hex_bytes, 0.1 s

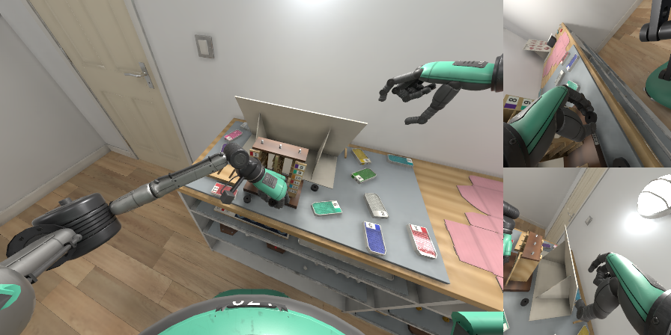R 339 201 369, -22 93 28, -60 -35 72, 41, tips 15 9 117, 15 86 118, 6 44 75, -10 40 66, -22 39 59. L 68 479 288, 8 98 20, -93 0 38, 20, tips 15 -28 124, 24 -63 126, 6 -63 125, -10 -40 58, -21 -41 52. Base. Head 0 45. Camera 540, 0 74 68, 100 0 0

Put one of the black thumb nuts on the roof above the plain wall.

80080080080080080091E8008008008008008008008008008008008008008008008067FE7F37F87FF7E4F3C8008008008008008008008008008008008007FC7F47F6800800800800800
